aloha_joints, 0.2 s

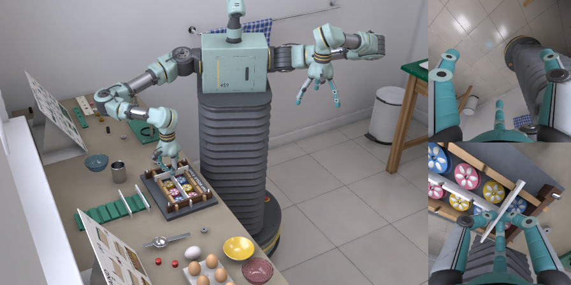R joints 67 59 -75 126 -140 110 3, 397 -272 62, 4 2 -100, -90 -43 -5, 6, tips 0 -14 146, 7 6 145, -7 5 146. L joints 125 58 -89 118 -111 138 -58, 358 289 354, 0 0 -100, 34 -94 0, 142, tips 0 82 147, 71 -41 147, -71 -41 147. Torso joints 326. Base. Camera 1874 -145 1200, -83 3 -56, 4 100 -1
[2.173, 1.020, -1.551, 2.055, -1.937, 2.402, -1.010, 1.00, 0.000, 0.082, 0.147, 0.071, -0.041, 0.147, -0.071, -0.041, 0.147, 1.164, 1.034, -1.307, 2.191, -2.436, 1.917, 0.060, 0.04, 0.000, -0.014, 0.146, 0.007, 0.006, 0.145, -0.007, 0.005, 0.146, 0.326, 0.000, 0.000, 0.000]

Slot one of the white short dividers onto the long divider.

[2.173, 1.020, -1.551, 2.056, -1.937, 2.402, -1.010, 1.00, 0.000, 0.082, 0.147, 0.071, -0.041, 0.147, -0.071, -0.041, 0.147, 1.184, 1.037, -1.301, 2.200, -2.425, 1.936, 0.056, 0.12, 0.000, -0.022, 0.146, 0.015, 0.010, 0.146, -0.017, 0.010, 0.146, 0.326, 0.000, 0.000, 0.000]
